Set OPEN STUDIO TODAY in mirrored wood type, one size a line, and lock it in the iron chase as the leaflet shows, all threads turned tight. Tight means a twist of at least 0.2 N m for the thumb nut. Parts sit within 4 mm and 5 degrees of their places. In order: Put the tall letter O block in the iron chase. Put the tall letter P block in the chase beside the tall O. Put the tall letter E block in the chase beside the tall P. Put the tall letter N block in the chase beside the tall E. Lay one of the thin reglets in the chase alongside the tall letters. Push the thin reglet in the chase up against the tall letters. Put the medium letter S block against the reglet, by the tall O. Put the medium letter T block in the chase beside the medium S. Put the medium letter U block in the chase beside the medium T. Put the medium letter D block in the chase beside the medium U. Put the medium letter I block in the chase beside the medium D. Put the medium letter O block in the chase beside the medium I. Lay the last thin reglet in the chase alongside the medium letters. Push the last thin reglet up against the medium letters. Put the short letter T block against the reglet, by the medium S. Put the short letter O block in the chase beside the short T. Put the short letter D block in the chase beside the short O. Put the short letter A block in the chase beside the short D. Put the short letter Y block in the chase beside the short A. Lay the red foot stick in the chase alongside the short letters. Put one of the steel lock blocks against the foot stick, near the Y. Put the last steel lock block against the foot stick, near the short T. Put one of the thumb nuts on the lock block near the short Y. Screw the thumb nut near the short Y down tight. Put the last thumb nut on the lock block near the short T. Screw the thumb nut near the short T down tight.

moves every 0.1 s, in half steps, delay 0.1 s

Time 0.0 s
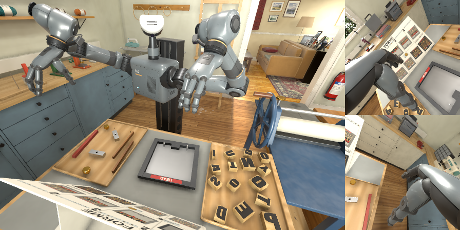C533 R393558386501600500440500420096t517487622i529606624m506607625r482607621e368542480 L517555360499600500560500580096t517513622i529394623m506393625r482393621e578570423

hold
R500494500 L500494500
R500482500e500482500 L500482500e500482500
R500466500e499466502 L500466500e502466501
R500454503e500456500 L500454503e500456500
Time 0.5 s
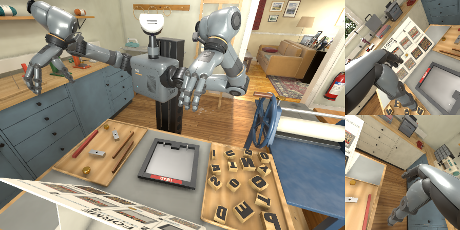C533 R393555385501600500440500420096t517487622i529606624m506607625r482607621e369541480 L517553360499600500560500580096t517513622i529394623m506393625r482393621e578569423

R500446503e503454500 L500446503e498452496
R500450500e503456500 L500452500e497454498
R500458500e501460498 L500458500e498460499
R500464500e500462500 L500462500e500462500
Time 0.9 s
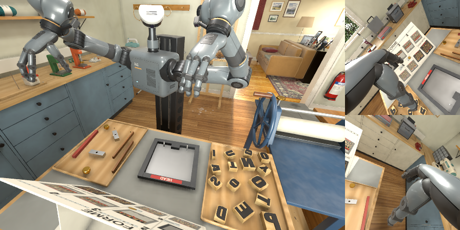C533 R393545386501600500440500420096t517487622i529606624m506607625r482607621e369531480 L518542360499600500560500580096t517513622i529394623m506393625r482393621e578559423

R500464500e500462500 L500464500e500462500
R500464500e500462500 L500464500e500462500
R500470500e497466500 L500470500e503466502
R500484500e494476501 L500484500e504478505
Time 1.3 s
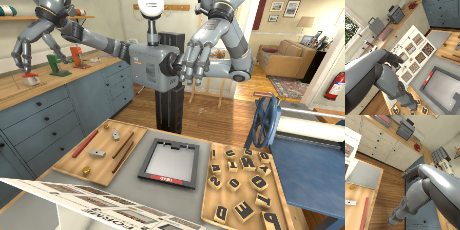C533 R393537386501600500440500420096t517487622i529606624m506607625r482607621e369523480 L518534360499600500560500580096t517513622i529394623m506393625r482393621e578551423

hold
hold
hold
hold
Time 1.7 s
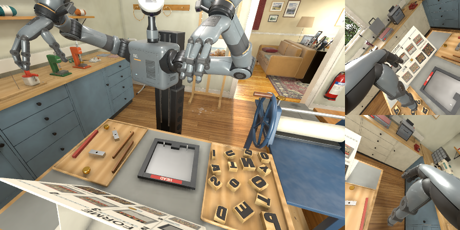C533 R393536386501600500440500420096t517487622i529606624m506607625r482607621e368520480 L518533360499600500560500580096t517513622i529394623m506393625r482393621e578548423

L499498502
B495500497
B485500491
B472500483
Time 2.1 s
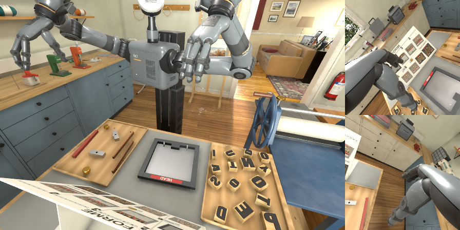C533 R393536386501600500440501420096t517487622i529606623m506607625r482607621e369520480 L517533360499600501560500580096t517513622i529394623m506393625r482393621e579548424

B461501475
R505492514 L506494512 B451501469
B443502466
L500498503 B438502464
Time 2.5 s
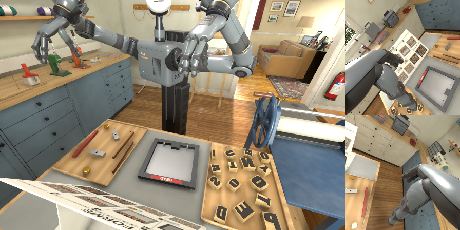C533 R396536408501600500434500425096t517487622i529606623m506607625r482607621e377520500 L518533372499600500566500575096t517513622i529394623m506393625r482393621e583548429

B435502461
B436502462
B439502463
L500500500 B445502467
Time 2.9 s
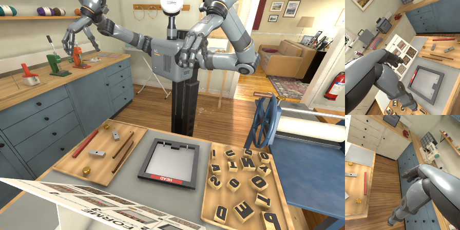C533 R403535440501600500426500433096t517487622i529606623m506607625r482607621e395520533 L520533390499600500574500567096t517513622i529394623m506393625r482393621e591548439

B452502472
B462501479
B474501487
R498504493 L499502494 B487500494
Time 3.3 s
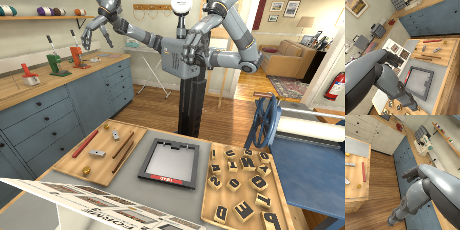C533 R410535462500600499421500439096t517487622i529606623m506607625r482607621e411520557 L523533403499600500580500561096t517513622i529394623m506393625r482393621e598548446

B496500501
B500500510
B500500520
R503498500 B500500531
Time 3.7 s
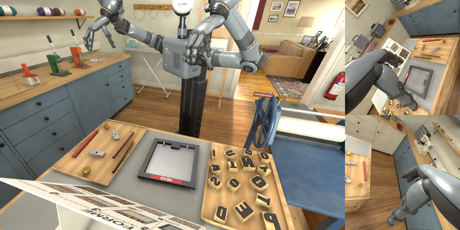C533 R412536461501600500421500438096t517487622i529606623m506607625r482607621e413520559 L525533403500600501579500561096t517513622i529394623m506393625r482393621e600548448

R509496502 L508498503 B499500541
B499500550
B498500556
R500500497 L501500498 B498500563
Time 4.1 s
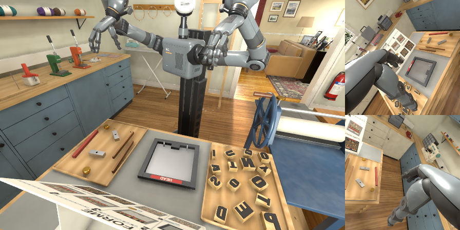C533 R426536447501600500430500429096t517487622i529606623m506607625r482607621e414520546 L546533405499600500570500571096t517513622i529394623m506393625r482393621e612548457

L502500501 B498500569
B499500575
B498500579
R503500500 B498500581
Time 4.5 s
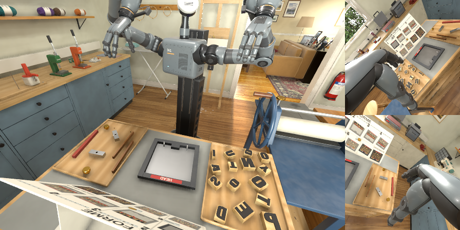C533 R450536429501600500446500416096t517487622i529606623m506607625r482607621e418520524 L576533412499600500554500584096t517513622i529394623m506393625r482393621e630548477

B498500582
B498500582
B498500581
B498500579
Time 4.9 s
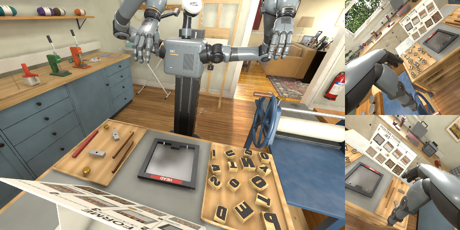C533 R484536414501600500468500405096t517487622i529606623m506607625r482607621e429520499 L610533429499600500532500595096t517513622i529394623m506393625r482393621e646548504

B498500575
B498500570
B498500563
B498500556
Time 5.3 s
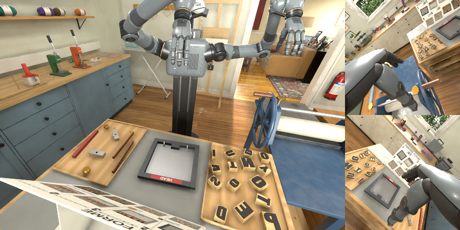C533 R515536409501600500490500401096t517487622i529606623m506607625r482607621e444520479 L635533450499600500511500599096t517513622i529394623m506393625r482393621e654548533

B499500548
R497500500 B499500540
R496500499 L497500498 B499500530
B499500520
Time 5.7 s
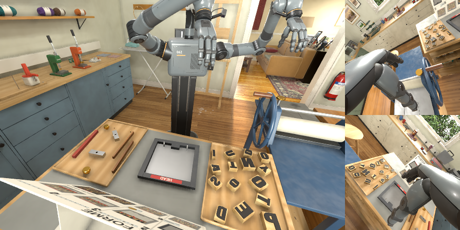C533 R536536409501600500503500400096t517487622i529606623m506607625r482607621e456520468 L649533467499600500497500600096t517513622i529394623m506393625r482393621e656548552

B500500510
R496500499 L497498498 B504500500
B513500489
B525500477
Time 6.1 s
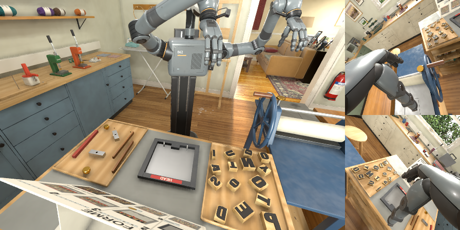C533 R539535409501600500506500400096t517487622i529606623m506607625r482607621e459520465 L650533469499600499495501600096t517513622i529394623m506393625r482393621e656548557

R497504490 L498504489 B538499466
R495506486 L496504485 B548498458
B556498453
B561497451
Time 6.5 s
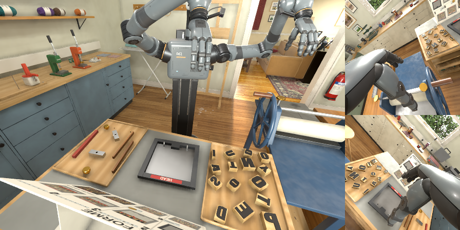C533 R524535391500600500496500400096t517487622i529606623m506607625r482607621e452520456 L641533439499600500505500600096t517513622i529394623m506393625r482393621e656548531

L497498500 B564497448
B563497448
B560497452
B553498457
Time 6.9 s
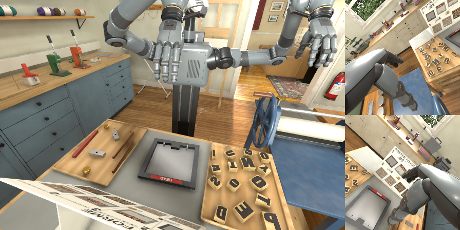C533 R498536366501600500480500402096t517487622i529606623m506607625r482607621e437520442 L622533395499600500520500598096t517513622i529394623m506393625r482393621e651548485

B545498465
B534499474
B522499484
R506496509 L507498510 B510500494
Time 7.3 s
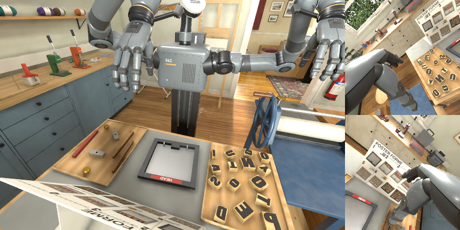C533 R479536351501600500471501404096t517487622i529606623m506607625r482607621e425520433 L605533368500600501530500595096t517513622i529394623m506393625r482393621e642548451

L507498510
hold
hold
hold
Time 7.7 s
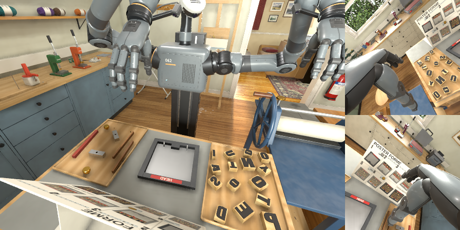C533 R479535352501600500470500405096t517487622i529606623m506607625r482607621e424520432 L605533368499600500530500595096t517513622i529394623m506393625r482393621e641548448

hold
hold
R502498501
hold
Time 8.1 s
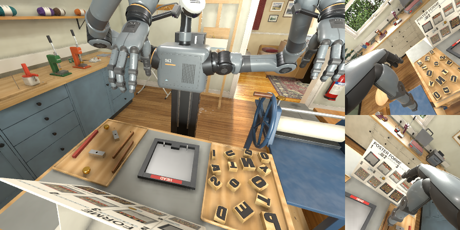C533 R478536351501600500470500405096t517487622i529606623m506607625r482607621e424520432 L604533368499600500530500595096t517513622i529394623m506393625r482393621e641548448

hold
hold
L497502498
L495508494500504500500
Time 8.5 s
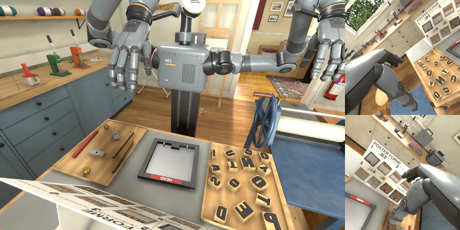C533 R479536351501600500470500405096t517487622i529606623m506607625r482607621e424520432 L604533368499600500530500595096t517513622i529394623m506393625r482393621e641548448

L492516487503510500500
L487526478503514500500e498506489
L480534470502518501500e498508486
L475542467503520502500e495506479
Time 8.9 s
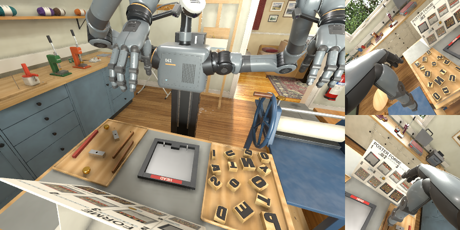C533 R479536351501600500470500405096t517487622i529606623m506607625r482607621e424520432 L602537364499600501538499593096t517513622i529394623m506393625r482393621e641548447

L471552461504524501500e495506479
L468558459503526502500e495508479
L465564460503528502500e495508479
L464572458503530502500e493506475
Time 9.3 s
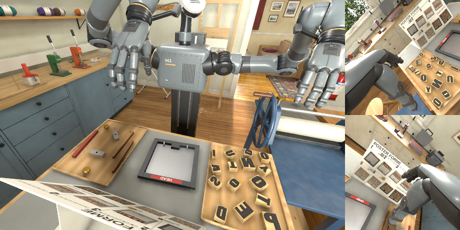C533 R479536351501600500470500405096t517487622i529606623m506607625r482607621e424520432 L596549356499600505554497584096t517513622i529394623m506393625r482393621e640549442

L462578457500530503500e494506478
L464584458499530504500e492506474
L464586461499528504500e492506474
L468588466498526503500e492506474
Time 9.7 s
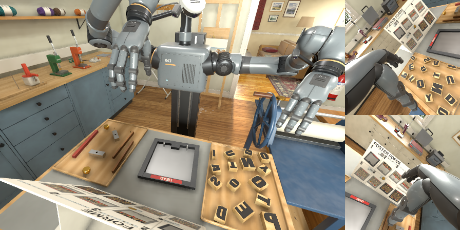C533 R479536351501600500470500405096t517487622i529606623m506607625r482607621e424520432 L588566347498600507572497570096t517513622i529394623m506393625r482393621e638549437

L471586469496524502500e493502480
L477586473496522502500
L482584477496520502500e493504482
L487580481494518501500e493500482
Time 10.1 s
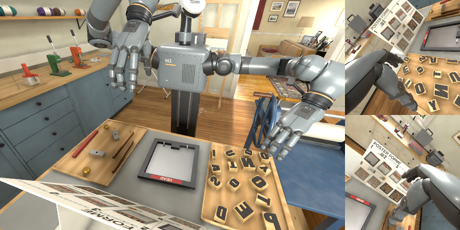C533 R479536351501600500470500405096t517487622i529606623m506607625r482607621e424520432 L582585341498600506583498556096t517513622i529394623m506393625r482393621e636550432

L495574484493514500500e495502486
L497566488496512499500e496500492
L500560490496510499500e496496492
L503550492496508499500e496496492
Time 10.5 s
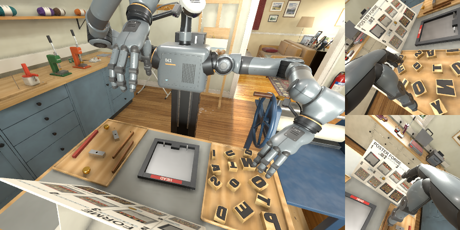C533 R479536351501600500470500405096t517487622i529606623m506607625r482607621e424520432 L581599338498600503588500548096t517513622i529394623m506393625r482393621e635550428

L506542495497506498500e496496492
L505532496497504498500e498496499
L504520498496504499500e500500500
L503512500e500500500
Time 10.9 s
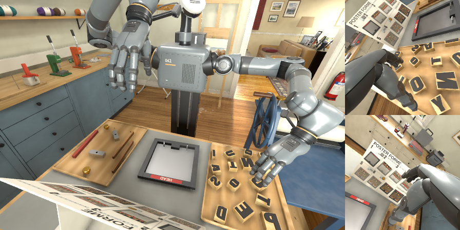C533 R479536351501600500470500405096t517487622i529606623m506607625r482607621e424520432 L582608336500600500590500543096t517513622i529394623m506393625r482393621e634549427

L500504500500500500500e500500500
Le498496496
hold
hold
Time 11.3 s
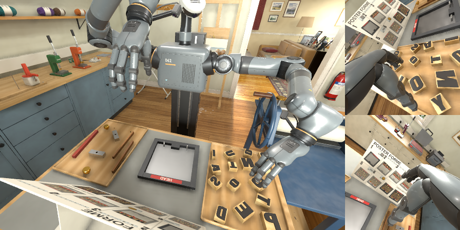C533 R479536351501600500470500405096t517487622i529606623m506607625r482607621e424520432 L582610336500600500590500543096t517513622i529394623m506393625r482393621e634549426

hold
Lr500502501
Lr502525501
Lr505554485
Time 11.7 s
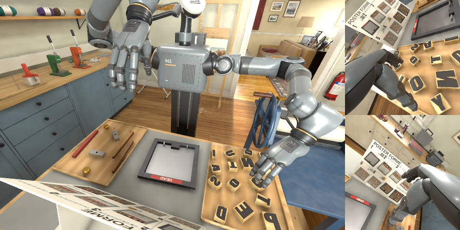C533 R479536351501600500470500405096t517487622i529606623m506607625r482607621e424520432 L582609336500600500590500543096t517513622i529394623m506393625r482395622e634549426

Lr504559459
Lr502538447
hold
hold
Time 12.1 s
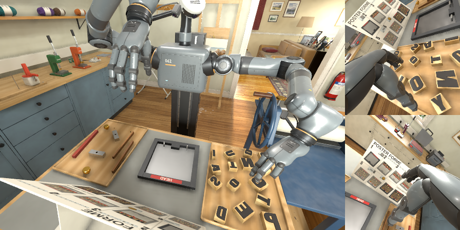C533 R479536351501600500470500405096t517487622i529606623m506607625r482607621e424520432 L582610336500600500590500543096t517513622i529394623m506393625r487460575e634549426

Lr500500496
R496500502 L499502502t500497501i500503501m500503500
R487500511 L499514502t500492502i499508501m500509500
R472500521 L496528502t500488502i499511501m500512500
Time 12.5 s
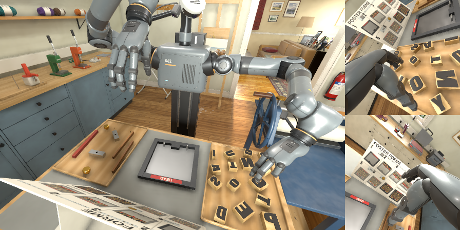C533 R478536351501600500470500405096t517487622i529606623m506607625r482607621e424520432 L582610336500600500590500543096t517512622i529395624m506394625r487460567e634549426

R449498539 L495542504502500501500t500490501i499512500m500512500
R428498554 L493548502500500503500t500489500i499511500m500512500
R414500563 L496542502t500491500i499510500m500511500
R410500568 L496530502t500491500i500505500m500505500
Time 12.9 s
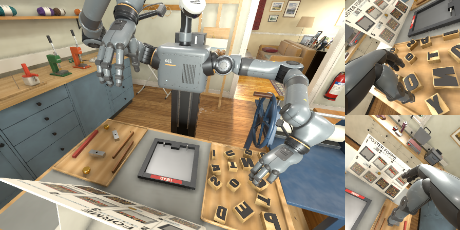C533 R466536360501600499470500404096t517487622i529606623m506607625r482607621e415522439 L581619336498600501590501543069t517497624i527412625m506411625r487460567e634554426

R410498568 L499516502t500497500i500503500m500504500
R411498566 Lt500498500
R411498566
R414500566 Lt500491499i500505499m500505499r500500498
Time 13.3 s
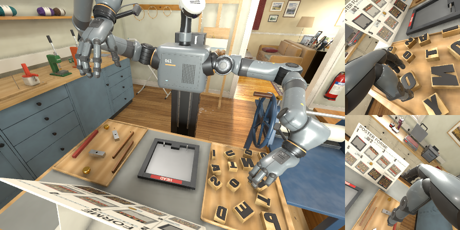C533 R447536374501600499470499404096t517487622i529606623m506607625r482607621e401525457 L580622336498600500590501543059t517492624i527416625m506416625r487460567e634556426

R426500557 Lt500502500i500500499m500501500r500500499
R438500547 Lt500494500i500503500m500503500r500499499
R455500534 Lt500503500i500498501m500498501r500500501
R472500521 Lm500498500r500500501
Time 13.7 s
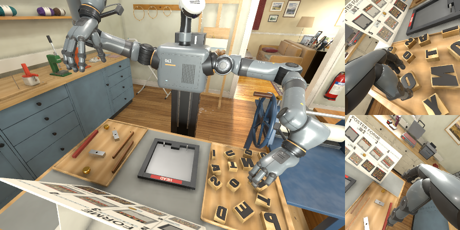C533 R431536386501600499470499404096t517487622i529606623m506607625r482607621e395527475 L580622336499600500590501543052t517488624i527418624m506419624r487460566e634556426

R486500509 L500502500
Lt500501500
hold
R500500500
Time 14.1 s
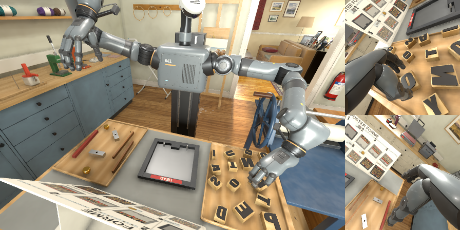C533 R429536388501600500470500404096t517487622i529606623m506607625r482607621e394527480 L580622336499600500590501543057t517490624i527417625m506417624r487460567e634556426

L500502500
L500508500
L500516500
L500522500
L500520500
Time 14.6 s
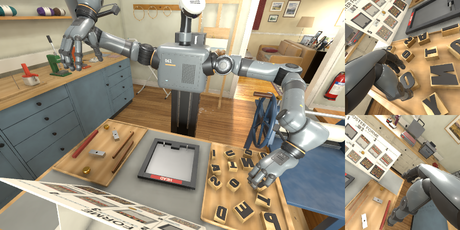C533 R429536388501600500470500404096t517487622i529606623m506607625r482607621e394527480 L580624336499600500590501543057t517490624i527417625m506417624r487460567e634557425

L500512500
hold
hold
hold
Lt500495500i500504500m500505500
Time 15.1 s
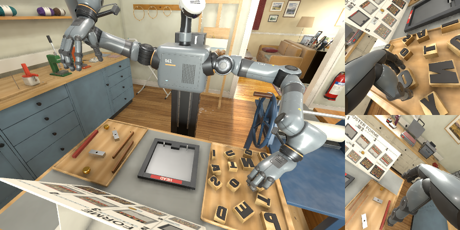C533 R429536388501600500470500405096t517487622i529606623m506607625r482607621e394527480 L580627336499600500590501543057t517490624i527417625m506417624r487460567e634559425

hold
Li500504500m500505500
Lt500496500i500505500m500505500
Lt500501500i500505500m500500501
Li500502500m500499500
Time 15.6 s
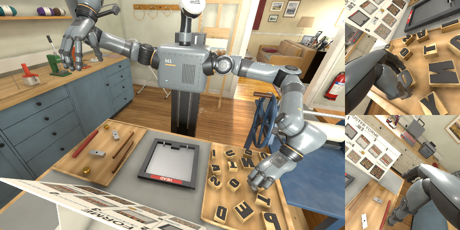C533 R429536388501600500470500405096t517487622i529606623m506607625r482607621e394527480 L580627336499600500590501543048t517486624i526421625m506422625r487460567e634559425

Lt500495499i500502499m500502499r500500499
Lt501488498i500504499m500505498r500500497
Lt501485498i500506499m500507498
Lm500506499r500500497
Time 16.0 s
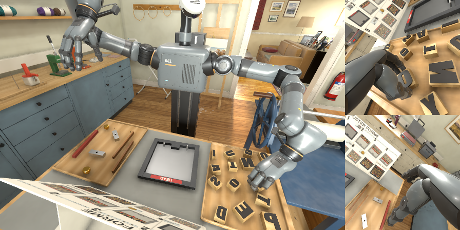C533 R429536388501600500470500405096t517487622i529606623m506607625r482607621e394527480 L580627336499600500590501543046t517485623i526423625m506422624r487460566e634559425

L500490500i499508499m500507499r500500497
L500472500r500500497
L497454500r500500497
L490442503501498498500
